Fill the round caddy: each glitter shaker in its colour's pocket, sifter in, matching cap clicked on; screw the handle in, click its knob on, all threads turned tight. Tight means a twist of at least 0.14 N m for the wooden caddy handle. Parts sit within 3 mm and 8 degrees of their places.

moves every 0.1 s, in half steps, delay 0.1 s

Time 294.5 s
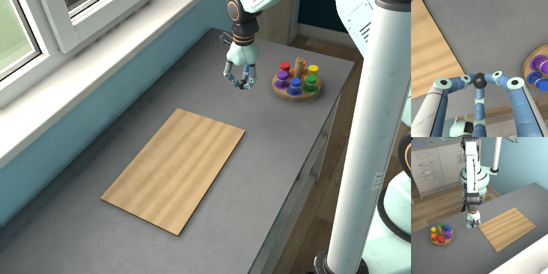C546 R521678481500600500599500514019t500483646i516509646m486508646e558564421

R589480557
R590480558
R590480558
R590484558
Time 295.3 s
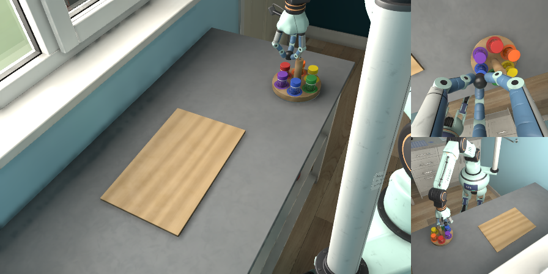C546 R559670506500600500599501514019t500483646i516509646m486508646e577568430

R536508523
R519508512
R508504505
hold
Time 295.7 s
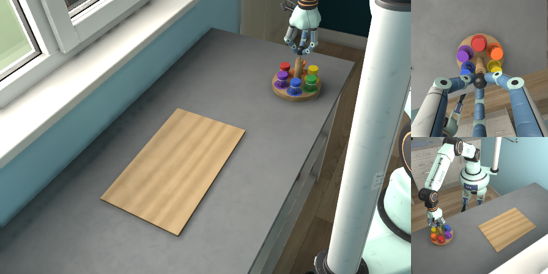C546 R568671511500600500599500514019t500483646i516509646m486508646e581572434

hold
hold
R499502498
R499508498
R499510498
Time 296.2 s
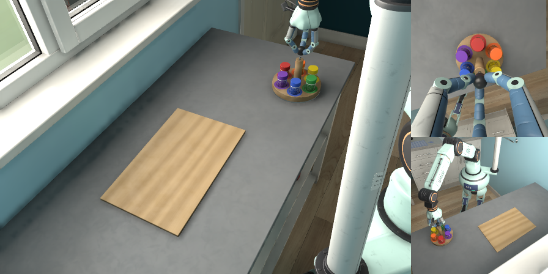C546 R568672511500600500599500514019t500483646i516509646m486508646e581572433

R499512498
R500512500
R500512500
R500510500
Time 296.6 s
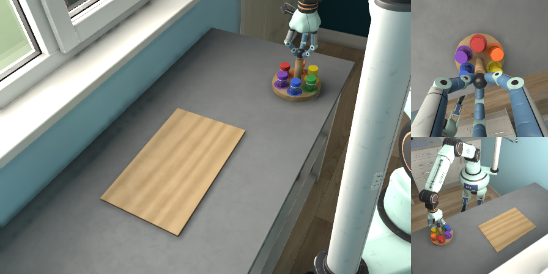C546 R568674511500600500599500514019t500483646i516509646m486508646e581573434

R500512500
R500512500
R500512500
R499510498
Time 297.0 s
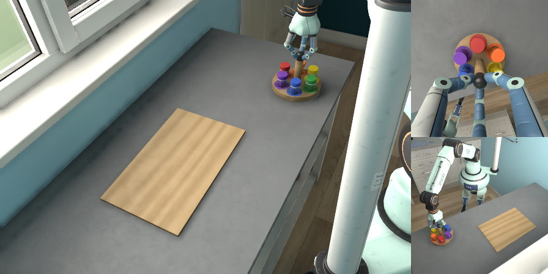C546 R568677511500600500599500514019t500484646i516509646m486509646e580574435

R499514498i482491490m517489490
R500520500
R500522500
R498500501
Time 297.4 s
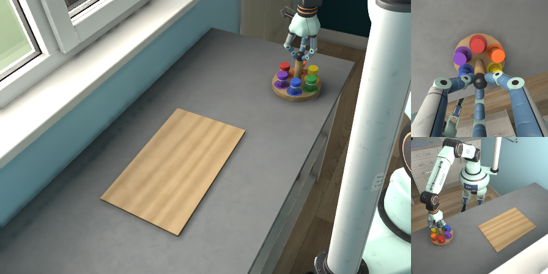C546 R568677511500600501599500514018t500484645i516510645m485509646e580574435

R500500500
R500502500
Ri483489490m518489489
hold
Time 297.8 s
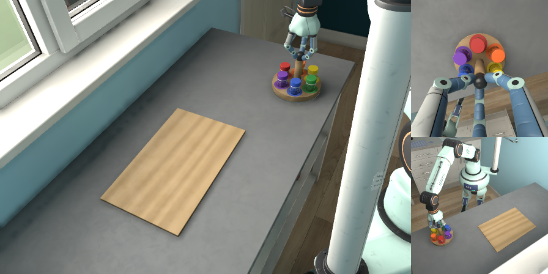C546 R568677511500600500599500514019t500484645i516510646m485509646e580574435

hold
Rt500511495i486492493m515491492
R499502498t500504498i494497497m506497497
Rt500499500i501500500m499500500
Rt500497500i502501500m497501500
Rt500495500i504502500m496502500
Rt500489500i508505500m490505500
Ri510506500
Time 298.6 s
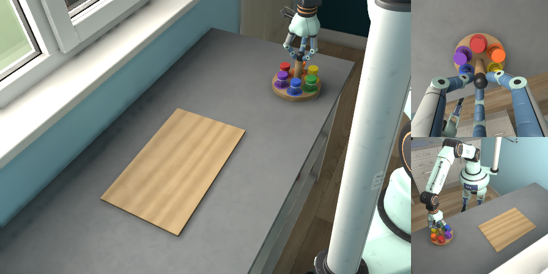C546 R568677511500600500599500514026t500480646i520511646m483510646e580574435

Rt500493501i506503501
R500498500i501501501
R500486500
R500472500
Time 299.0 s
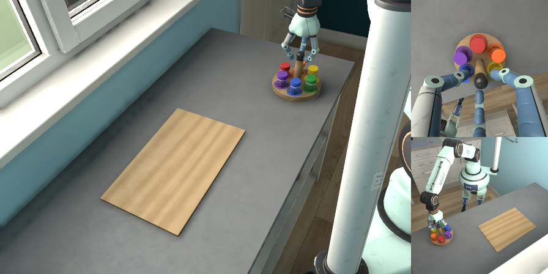C546 R568677511500600500599500514043t500471647i526515647m475515646e580574435

R501450497i499499500
R504432491
R507430468
R509440444
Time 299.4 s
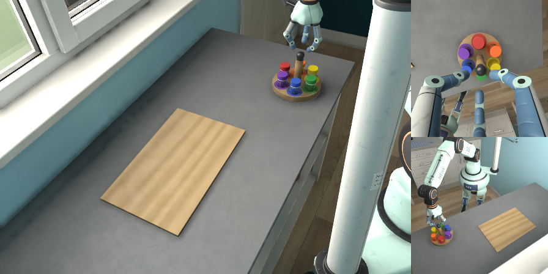C546 R569663508500600500599500514043t500471647i525514647m474515646e581565429

R512452426
R514464417497500499500
R513472423
R511480436
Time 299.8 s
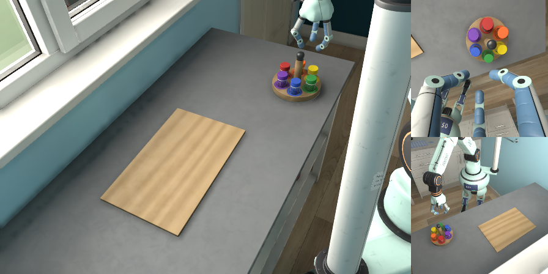C546 R571655493500600500599500514043t500471647i525514647m474515646e583552419

R508486454
R505490469
R503496485
hold
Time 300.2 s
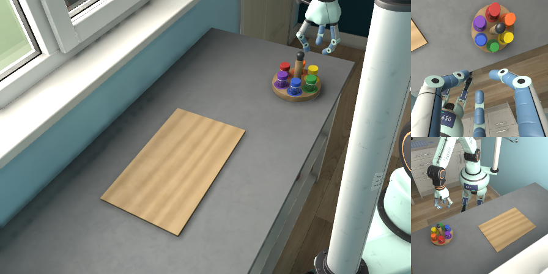C546 R573652484500600500599500514043t500471647i525514647m474515646e584544410

hold
hold
hold
hold
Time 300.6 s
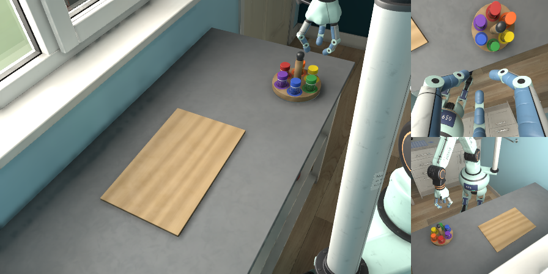C546 R573652484500600499599500514043t500471647i525514647m474515646e584545410

hold
hold
hold
hold
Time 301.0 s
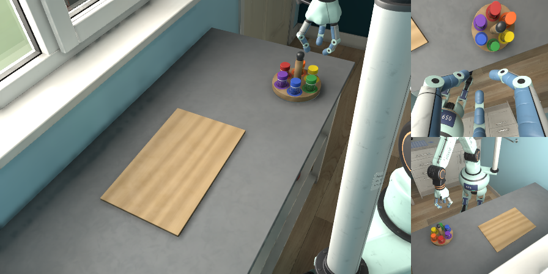C546 R573652484500600499599500514043t500471647i525514647m474515646e584545410

hold
